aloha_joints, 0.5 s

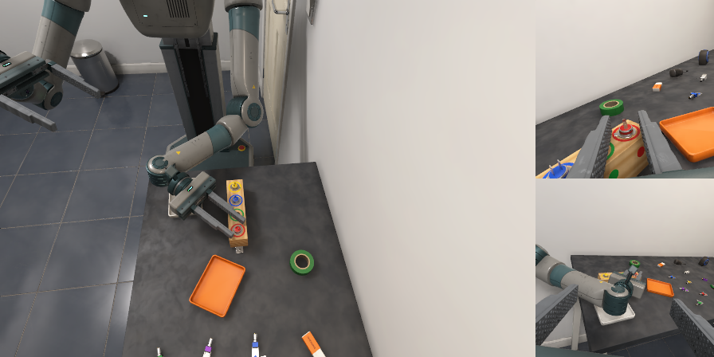R joints 24 30 2 128 -94 82 -26, 544 -153 271, 36 87 -35, 93 -35 8, 128. L joints 39 4 -50 72 -51 -99 -95, 761 223 67, 59 79 -15, 80 -60 -1, 38. Torso joints 746. Camera 1066 270 712, -58 6 -82, 4 100 4
[0.676, 0.074, -0.867, 1.263, -0.891, -1.730, -1.661, 0.29, 0.426, 0.527, 0.039, 2.228, -1.634, 1.435, -0.452, 1.00, 0.746]

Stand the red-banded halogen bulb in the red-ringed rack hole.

[0.687, 0.045, -0.836, 1.419, -0.943, -1.819, -1.828, 0.29, 0.428, 0.527, 0.039, 2.228, -1.633, 1.435, -0.450, 1.00, 0.745]
